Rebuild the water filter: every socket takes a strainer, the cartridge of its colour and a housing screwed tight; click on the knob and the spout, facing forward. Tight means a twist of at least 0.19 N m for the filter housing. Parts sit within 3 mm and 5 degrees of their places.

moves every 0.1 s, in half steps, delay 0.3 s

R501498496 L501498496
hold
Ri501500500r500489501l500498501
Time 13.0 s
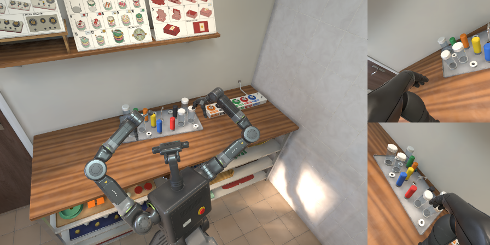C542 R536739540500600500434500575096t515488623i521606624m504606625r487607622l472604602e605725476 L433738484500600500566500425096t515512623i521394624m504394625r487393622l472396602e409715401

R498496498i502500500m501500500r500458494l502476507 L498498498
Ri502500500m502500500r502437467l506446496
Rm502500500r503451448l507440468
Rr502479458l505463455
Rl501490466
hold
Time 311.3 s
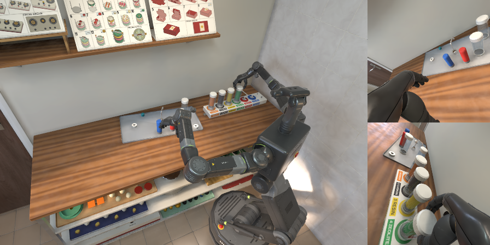C542 R629761653500600499400500507055t515511624i523581625m506582626r490540566l479539560e680723584 L491737491500600500570500429096t515512623i521394624m504394625r487393622l472396602e522703397

Rt501514499i499494500m500496499r500500497l500500497
Rt501517498i499492499m500493498l501500497
Ri499492499m500492498r500500497
R500496498502510500500t501517498i499490499m500490498r500500497l501501498
R500496498502536500500l500500498e561510495
R500496498500560500500i499491499m500491498r500500497l500500498
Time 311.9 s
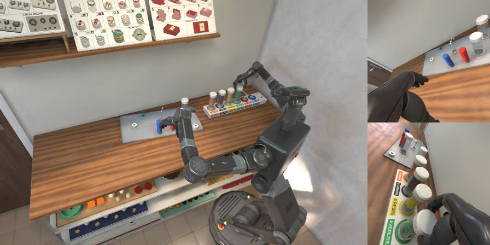C542 R629761653500600499400500507051t515513624i524579626m506579625r490540564l479539557e681723584 L491737491500600500570500429096t515512623i521394624m504394625r487393622l472396602e522703397

R502498498500580500500l500500498
R502498498500590500500r500501497l500501498
R500498498500594502500
R500498498500596502500m499492498r500501498l500501498
R500498498500598500500
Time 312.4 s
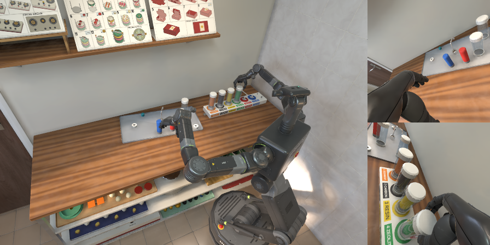C542 R629761653501600499406501534051t515513624i524579625m507578625r490540560l479540554e694725582 L491737491500600500570500429096t515512623i521394624m504394625r487393622l472396602e522703397

R500498498500606500500
R500498498500614500500t502517498r499501499l500501499
R500498498500622500500
R500498500500626500500
R500498500500628500500e378492513
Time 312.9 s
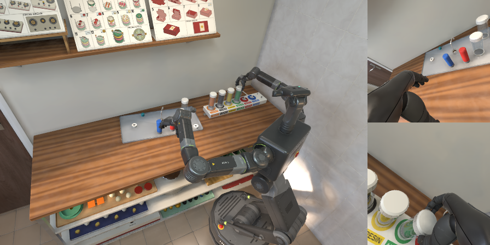C542 R630761653500600499469501595051t514513624i524579625m506578625r490541557l478541552e699724581 L491737491500600500570500429096t515512623i521394624m504394625r487393622l472396602e522703397

R500498498500624498500
R502498498498612498500
R502498498498594498500
R502498498498560500500t505518498i499493499r500501499
R501498496500528500500
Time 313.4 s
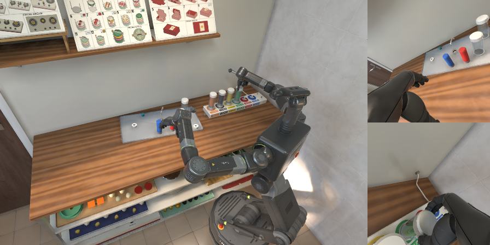C542 R630762653499600501566500575051t513512624i524578625m506578625r490542556l478542551e675723584 L491737491500600500570500429096t515512623i521394624m504394625r487393622l472396602e522703397

hold
R502498498
hold
Rt503512499i500495499m500495499
R502498498498498500500t501503500i500499500m500499500
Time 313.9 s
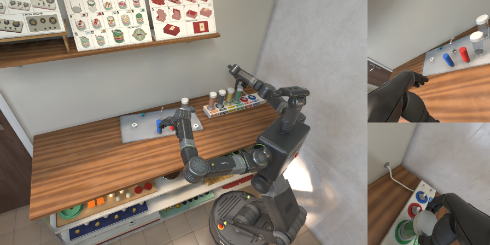C542 R630762653500600501592500538051t513512624i523578625m506578625r490543556l478542551e657721581 L491737491500600500570500429096t515512623i521394624m504394625r487393622l472396602e522703397

R502498498498494500500t500499500i500501500m500501500
R502498498498492502500t500499500i500501500m500501500
R500498498500492502500t500498500i500502500m500502500
R500498498500492502500t500498500i500503500m500503500
R500498498500484500500t500496500i500505500m500506500r500499502l500499501
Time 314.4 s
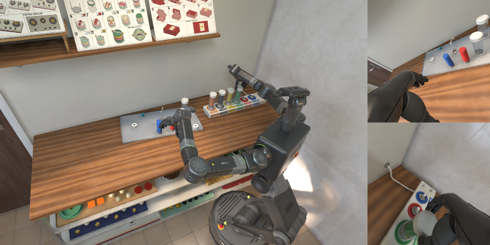C542 R630761653501600501592499539053t513511624i524579625m506579626r490543556l478542551e657721582 L491737491500600500570500429096t515512623i521394624m504394625r487393622l472396602e522703397

R502498498500460500500t501498500r500498506l501497503
R502498498500432500500t501500500r500498506l500499504e594512511
R504498499498404500500t501501500m501501500r500497504l500499503
R502500498498388500500t501501500r500500504l501499505
R502498498500380502500e619504492
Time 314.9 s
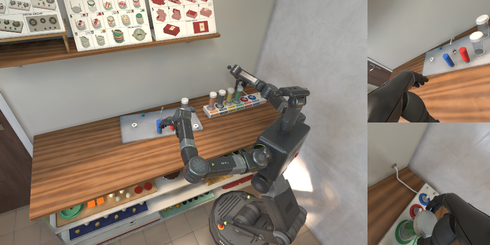C542 R629761653500600501588500548062t513507625i524584625m506584625r490542557l478541551e663722583 L491737491500600500570500429096t515512623i521394624m504394625r487393622l472396602e522703397

R500498498500378502500r500501503l501500504
R500496498500380502500
R498498500500384502500
R498496500500392502500
R500496500500400502500
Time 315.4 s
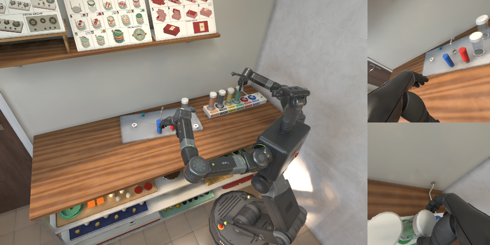C542 R630762653500600500509500600062t515508624i524585625m507585625r490540565l479539559e692724583 L491737491500600500570500429096t515512623i521394624m504394625r487393622l472396602e522703397

R500496500502404502500
R500496500502406502500
R500498500500406502500
R500496500500414502500
R498498498500424502500
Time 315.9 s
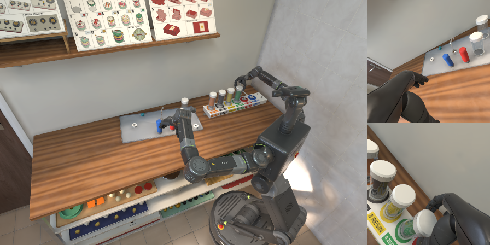C542 R629762653501600499427501569062t515508624i524585625m507585625r490540566l479539560e699726581 L491737491500600500570500429096t515512623i521394624m504394625r487393622l472396602e522703397

R499496496502442500500
R499496496502468500500
hold
hold
R503498497500500498500
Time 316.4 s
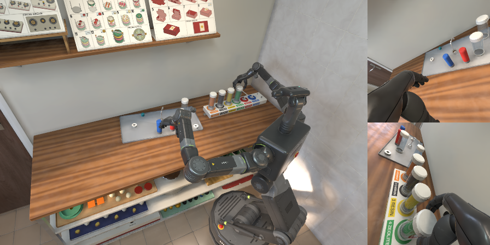C542 R629762653500600499400500508062t515508624i524585625m507585625r490540566l479539560e681723584 L491737491500600500570500429096t515512623i521394624m504394625r487393622l472396602e522703397

hold
R500498498t500502500i500498500m500498500
Rt500505500i500495500m500495500
Ri500495500m500495500
Rt500504500i500495500m500495500
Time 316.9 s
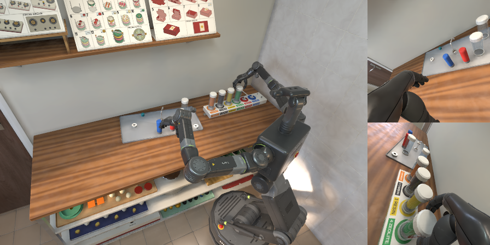C542 R629762653500600500400500503062t515508624i524585625m507585625r490540566l479539560e679722584 L491737491500600500570500429096t515512623i521394624m504394625r487393622l472396602e522703397

Rt500499500i500495500m500495500
Ri500499500m500495500
Rt501504500i500499500m500499500
Rt501512499i500497500m500497499r500500498l500500498
Rt501517498i499493499m500495498r500500497
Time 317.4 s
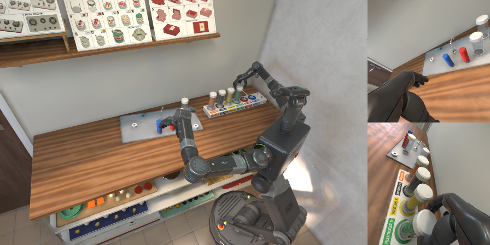C542 R629762653500600500400500503054t515511625i524580625m507579626r490540566l479539560e679722584 L491737491500600500570500429096t515512623i521394624m504394625r487393622l472396602e522703397

Rt501517498i499492499m500493498r500500497l501500497
R500498498500502500500t501517498i499490499m500491498r500500497
R500498498500522500500r500500497l501501498e539510499
R500498498500546500500r500500497l500500498
R502498498500570500500m499492498r500500497l500500498
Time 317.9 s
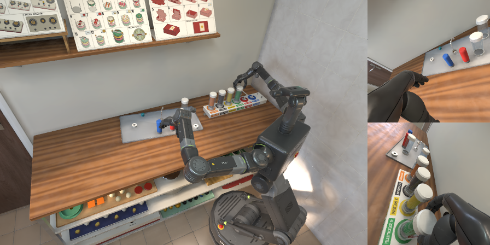C542 R629762653500600500400500503051t515513624i524579625m507579625r490540563l479539558e679722584 L491737491500600500570500429096t515512623i521394624m504394625r487393622l472396602e522703397

R502498498500586500500
R502498498500594502500r500501497l500501498
R502498498502596502500e548490488
R500498498500596500500
R500498498500602500500r500501499l500501498e491502502
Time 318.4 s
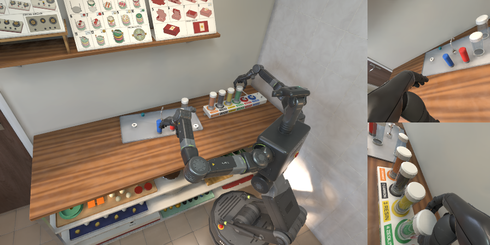C542 R629762653501600499410501544051t514513624i524578625m506578625r490540559l479540554e694726582 L491737491500600500570500429096t515512623i521394624m504394625r487393622l472396602e522703397

R500498498500610500500
R500498498500614500500
R500498498500616500500t502517498r499501499
R500498498500614500500e406494516
R502498498500610500500
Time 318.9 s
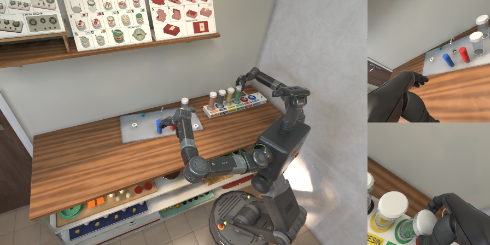C542 R630762653500600500474500597051t514513624i524578625m506578625r490542557l478541551e698725581 L491737491500600500570500429096t515512623i521394624m504394625r487393622l472396602e522703397

R502498498500596498500t506517498r500501500
R503498497498576498500
R503496497498544500500t512518499i498493499
Rt514518499
Rt516518498
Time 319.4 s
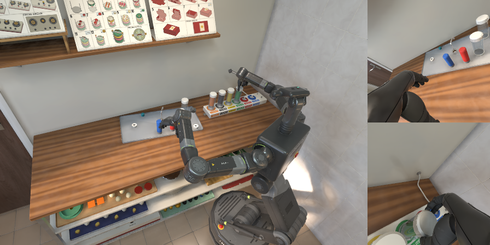C542 R630762653499600501561500579050t508513624i524577626m506578625r490543556l478541551e677725584 L491737491500600500570500429096t515512623i521394624m504394625r487393622l472396602e522703397

hold
R498498500
R498498500498510500500
R498498500498522502500
R498498502500530502500t516518498i497491499m500494499e458486497
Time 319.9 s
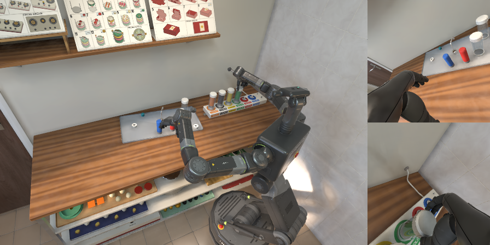C542 R630762652500600501574499567050t508513624i525577626m506577625r490543556l478541551e671724584 L491737491500600500570500429096t515512623i521394624m504394625r487393622l472396602e522703397

R498498502500534502500
R495498503500526500500
hold
R497498503
R498498502500504502500
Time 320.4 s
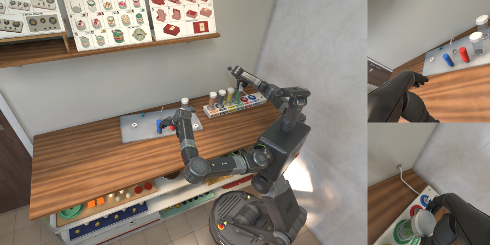C542 R631762652500600501584499554048t507513624i523577626m506575625r490543556l478541551e665723583 L491737490500600500570500429096t515512623i521394624m504394625r487393622l472396602e522703397

hold
hold
R498498502498498502500t508513499i499494499m500496499
R497498503498496502500t502504500i500498500m500499500
R500498502500494502500t500499500i500501500m500501500
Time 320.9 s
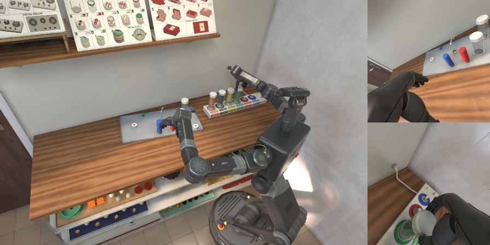C542 R630762652501600501587499549050t513512624i523578626m506576625r490543556l478541551e662722583 L491737490500600500570500429096t515512623i521394624m504394625r487393622l472396602e522703397

R500498502500494502500t500499500i500501500m500501500
R500500500498492502500t501499500i500502500m500502500
R500498498498488502500t501498500i500503500m500502500
R501492496500468502500t502495500i500506500m500507500r500499502l500499501
R501484496500450502500t502497500i501505500m501507500r500498503l500499503
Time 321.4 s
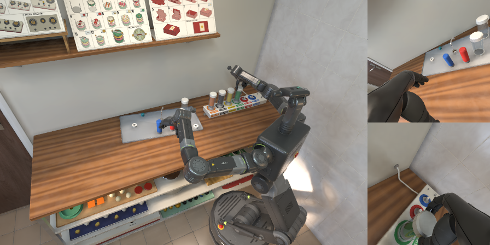C542 R630762653501600501585499552054t512510624i522579626m506578625r490543556l478541551e664723583 L491737491500600500570500429096t515512623i521394624m504394625r487393622l472396602e522703397

R501466494500456500500t502500500m501505500r500497504
R492450490500476500500m501501500r500499506l501499505
R465442472500476500500r500500504
R436450447498462500500r500500504l500500503e506480499
R410466424500446500500l500500502
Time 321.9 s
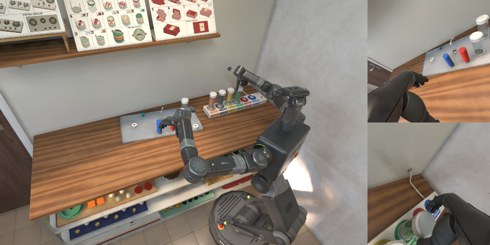C542 R630760653500600500570500572064t514506624i523585626m506585625r490541558l478540553e674723584 L491737491500600500570500429096t515512623i521394624m504394625r487393622l472396602e522703397

R401486414500438500500r500500502
R392496408500434502500
R391498410498434502500r500500501l501500501
R388498407498432500500e474500498
R391498410500432500500
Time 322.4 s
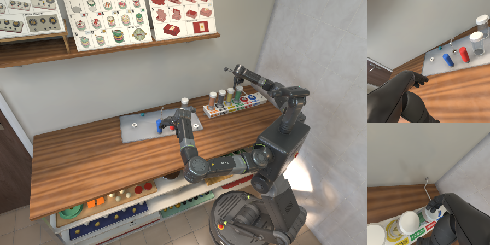C542 R613749639500600501538499592063t515508624i523585626m507586625r490540565l478540558e674720584 L491737491500600500570500429096t515512623i521394624m504394625r487393622l472396602e522703397

R392500408500432502500
R394508408498434502500
R397530413500436502500
R405554421500440500500e459526491
R414580427500446500500t500501500e461536489
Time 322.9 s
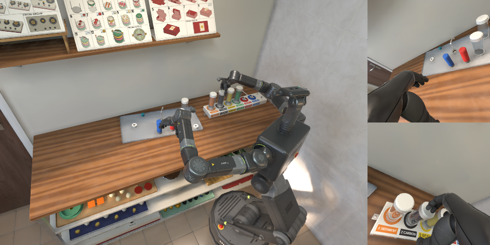C542 R586750617500600500481500598063t515508624i523585626m507586625r490540566l479540559e668722584 L491737491500600500570500429096t515512623i521394624m504394625r487393622l472396602e522703397

R419590432500450502500e460540487
R422600435500452502500
R424598436500452502500
R424600436500452502500
R424600436500452502500
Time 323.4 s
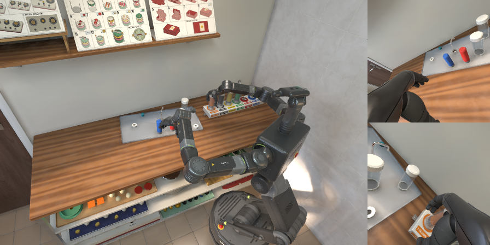C542 R562764597501600500436500577063t515508624i523585626m507586625r490540566l479540559e657729581 L491738491500600500570500429096t515512623i521394624m504394625r487393622l472396602e522703397

R431592443500458502500
R441582452500464502500
R458562466500474502500
R474544478500482502500
R490522491
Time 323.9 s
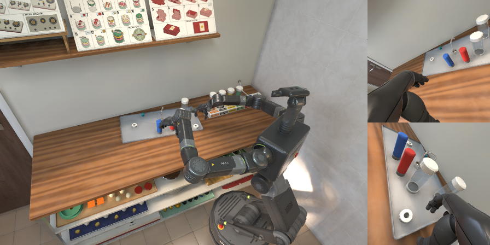C542 R543788580500600500411501545062t515508624i523585626m507586625r490540566l479540559e644741574 L491738491500600500570500429096t515512623i521394624m504394625r487393622l472396602e522703397

hold
R504500501502500500500
hold
R502498500500500500500
hold
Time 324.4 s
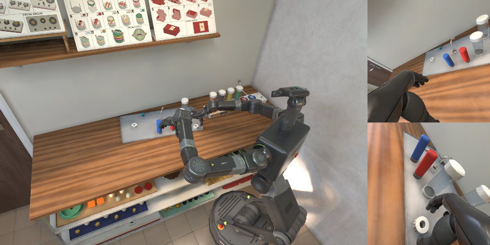C542 R537798575500600499405500532062t515508624i523585626m507586625r490540566l479540559e639745569 L491737491500600500570500429096t515512623i521394624m504394625r487393622l472396602e522703397

R502496500
R504502501t500505500i500497500m500495500e500494502
R504514501
R504526501t500505500i500496500m500495500
R504528501t500499500i500500499m500499500
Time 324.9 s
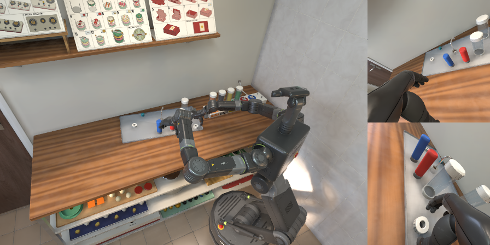C542 R537798575500600500405500532062t515508624i523585626m507586625r490540566l479540559e639745569 L491737491500600500570500429096t515512623i521394624m504394625r487393622l472396602e522703397

R504520501t500504500i500498500m500498500
Rt500501500i500498500m500499500
Rt500505500i500497500m500497499
R502498500t500499500m499500500
Rt500499500m500501500
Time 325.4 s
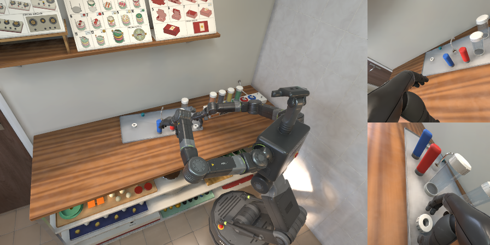C542 R537803575500600500405500532054t515513624i523582625m507580625r490540566l479540559e639747569 L491738491500600500570500429096t515512623i521394624m504394625r487393622l472396602e522703397

Rt500502500i500498500m500498500
Rt500505500i500495500m500495500
hold
Rt500504500i500495500m500495500
Rt500504500i500495500m500495500
Rt500504500i500495500m500495500
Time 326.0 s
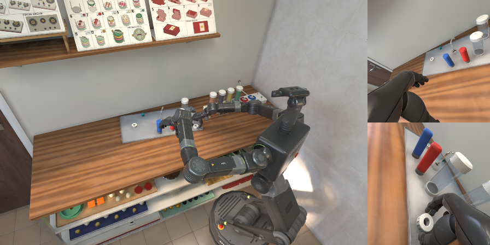C542 R537804575500600500405500532045t515517624i523577625m506577625r490540566l479540559e639747569 L491737491500600500570500429096t515512623i521394624m504394625r487393622l472396602e522703397

Rt500499500i500498500m500495500
Rt500503500m500499500
Rt501510498i500496499m500497499r500500498l500500499
Rt501517497i499493499m500495498r500500497l500500497
R502494500t501513497i499494499m500495498r500500497
R506474501t501513497i499493498m500494498r500500497l501500498
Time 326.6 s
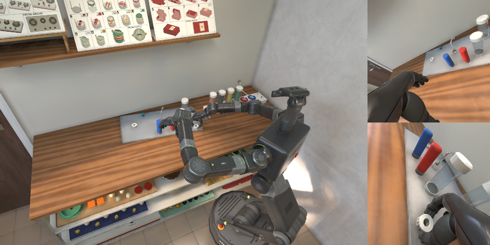C542 R537804575500600500405500532035t515520625i523571625m506570626r490540566l479540559e639747569 L491737491500600500570500429096t515512623i521394624m504394625r487393622l472396602e522703397

R513448507500502500500i499492498m500493498r500500497l501501498
R532420522500508500500t501513497l501501498
R553406537500514500500t501514497r500500497l500500498
R578404553500520500500t501515497l500500498e570456543
R595406562500524500500t501517496i499491498m500492497r500501497l500500498e581454543
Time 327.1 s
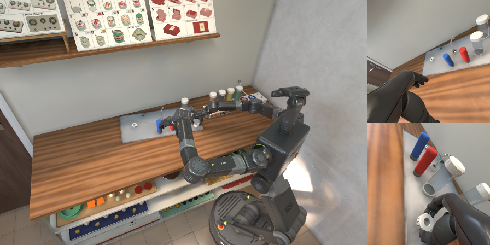C542 R538798576500600500406500533033t515522624i523570625m506570625r490540561l479540555e640745570 L491738491500600500570500429096t515512623i521394624m504394625r487393622l472396602e522703397

R601410568500526500500t501518496l500501498e584454537
R601410570498526500500r500501498
R601408570498526500500r500501499
R601412570498526498500l500501499
R603418570500526498500
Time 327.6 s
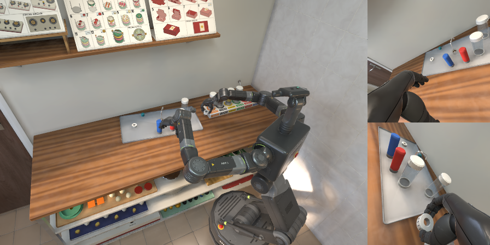C542 R556777589499600500412499548033t515522624i524570625m506569625r490541558l479541552e656735580 L491738491500600500570500429096t515512623i521394624m504394625r487393622l472396602e522703397

R608424576500528500500r499501499
R614442577500530500500e582466502
R619456582498530500500
R621470583498530498500
R621476583500532498500
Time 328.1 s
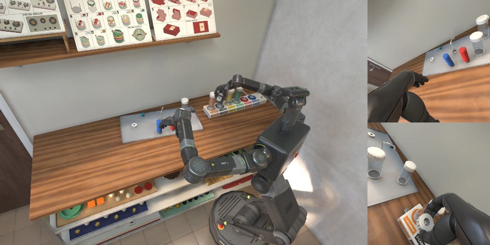C542 R583755609499600500427499569033t515522624i524570625m506569625r490542556l478542551e676726584 L491737491500600500570500429096t515512623i521394624m504394625r487393622l472396602e522703397

R621484583500532498500
R622486585500532500500
R625492584500532500500
R623496583500532500500e551488485
R621504583500532500500
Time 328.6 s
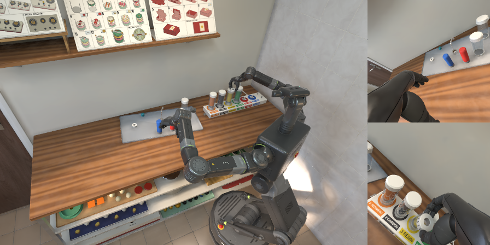C542 R609749628500600500446500584033t515522624i524570625m506569625r490542556l478542551e695722582 L491737491500600500570500429096t515512623i521394624m504394625r487393622l472396602e522703397

R619516582502532500500
R610546576502530498500
R601572568500526498500
R594590564500524498500
R591596562502524500500
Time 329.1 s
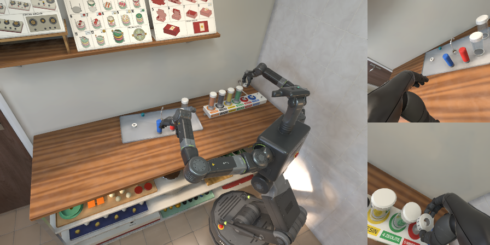C542 R642751651499600500473500596033t515522624i524570625m506569625r490542556l478542551e707721579 L491737491500600500570500429096t515512623i521394624m504394625r487393622l472396602e522703397

R580596553502522500500
R566588544502518500500
R543568528502512500500
R525550516
R509524506502504498500
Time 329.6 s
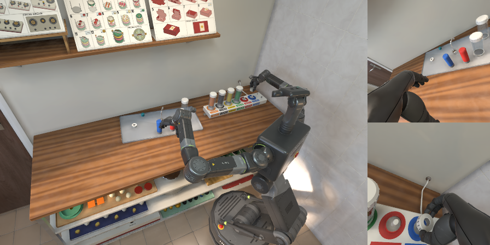C542 R664774667499600499493501600033t515522624i524570625m506569625r490542556l478542551e710726577 L491737491500600500570500429096t515512623i521394624m504394625r487393622l472396602e522703397

R502508500
R498498498500500500500
hold
R500496498500500500500
R500502498
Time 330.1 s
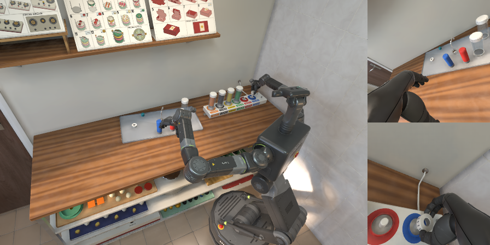C542 R669783670500600500498500600033t515522624i524570625m506569625r490542556l478542551e709729577 L491737491500600500570500429096t515512623i521394624m504394625r487393622l472396602e522703397

R498512498
R498524498
R498530498
R498532498e496504499
R499534496
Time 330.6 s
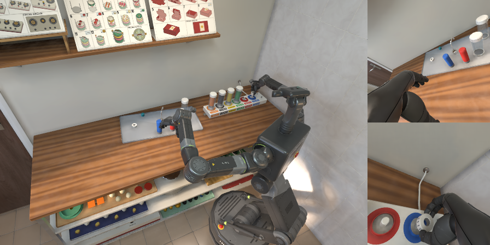C542 R669785670500600500498500600033t515522624i524570625m506569625r490542556l478542551e708730577 L491737491500600500570500429096t515512623i521394624m504394625r487393622l472396602e522703397

R500526498
Rt502518496r500501500
hold
hold
R500498498500496500500t501509498i499495499m500496499
